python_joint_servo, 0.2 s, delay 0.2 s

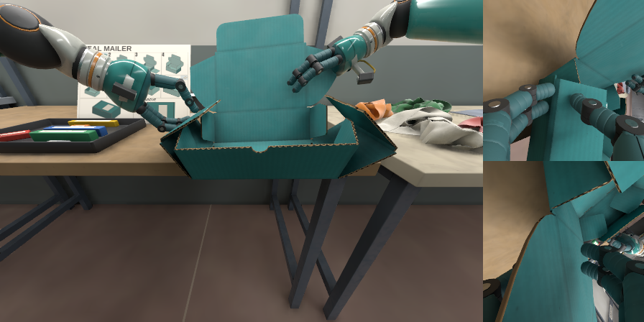R joints 79 53 -33 67 -66 79 62, 624 -138 933, 3 81 -58, -78 39 49, 40, tips 0 -30 146, 12 27 146, -12 27 147. L joints 86 79 -77 110 -60 16 -55, 559 117 886, 39 -76 -52, -1 -56 83, 20, tips 0 16 144, 12 -18 146, -12 -24 146. Torso joints 407. Base. Head 0 28. Camera 190 0 963, 88 0 -47, 0 -100 0
right.servo_j([1.382, 0.925, -0.582, 1.173, -1.146, 1.372, 1.085])
right.gripper.move(0.040)
right.move_thumb(0.000, -0.030, 0.146)
right.move_index(0.012, 0.027, 0.146)
right.move_middle(-0.012, 0.027, 0.147)
left.servo_j([1.505, 1.384, -1.341, 1.915, -1.039, 0.282, -0.969])
left.gripper.move(0.020)
left.move_thumb(0.000, 0.016, 0.144)
left.move_index(0.012, -0.018, 0.146)
left.move_middle(-0.012, -0.024, 0.146)
torso.move(0.407)
base.move(0.000, 0.000, 0.000)
head.move(0.000, 0.490)

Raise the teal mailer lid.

right.servo_j([1.401, 0.957, -0.575, 0.988, -1.124, 1.470, 0.947])
right.gripper.move(0.044)
right.move_thumb(0.000, -0.033, 0.145)
right.move_index(0.012, 0.031, 0.147)
right.move_middle(-0.012, 0.032, 0.147)
left.gripper.move(0.024)
left.move_thumb(0.000, 0.021, 0.145)
left.move_index(0.012, -0.020, 0.147)
left.move_middle(-0.012, -0.021, 0.146)
